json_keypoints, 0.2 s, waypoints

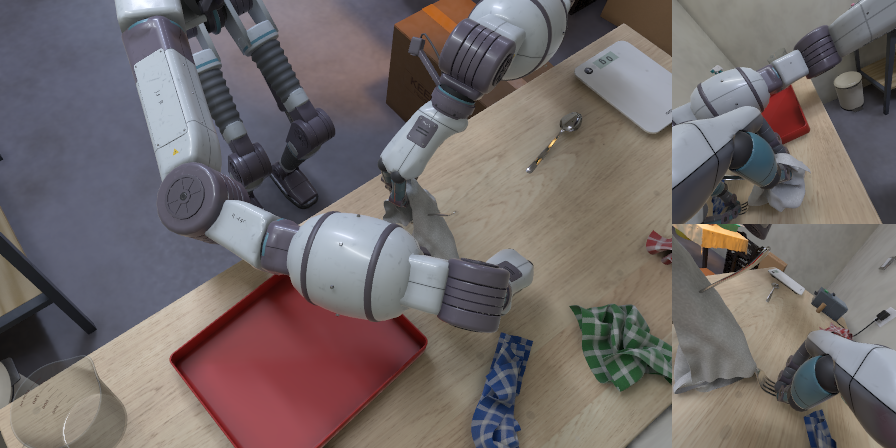R 903 -34 870, 0 1 -100, -4 100 1, 0, tips 20 50 153, 30 59 152, 7 56 149. L 690 -65 974, 0 0 -100, -26 97 0, 0, tips 19 -46 154, 30 -63 155, 5 -59 154. Base. Camera 1069 -467 1790, -41 29 -87, 58 82 0
{"right": {"points": [902.1, -34.5, 990.4, 902.9, -43.7, 870.3, 902.1, -23.7, 870.4], "thumb": [20.2, 50.1, 153.2], "index": [30.2, 59.1, 152.4], "middle": [6.5, 55.5, 149.2]}, "left": {"points": [689.6, -64.5, 1093.7, 687.5, -55.3, 973.7, 692.7, -74.6, 973.8], "thumb": [19.4, -46.1, 154.0], "index": [29.7, -62.5, 154.8], "middle": [5.4, -59.3, 153.8]}, "base": [0.0, 0.0, 0.000]}

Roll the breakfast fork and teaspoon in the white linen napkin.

{"right": {"points": [905.3, -36.7, 961.4, 905.8, -46.6, 841.4, 905.1, -26.6, 841.4], "thumb": [26.0, 83.9, 137.5], "index": [29.0, 42.8, 144.6], "middle": [6.6, 55.5, 149.7]}, "left": {"points": [690.3, -63.7, 1097.4, 688.2, -54.5, 977.4, 693.3, -73.9, 977.5], "thumb": [25.5, -83.9, 137.4], "index": [28.2, -38.6, 143.4], "middle": [7.1, -49.4, 148.0]}}
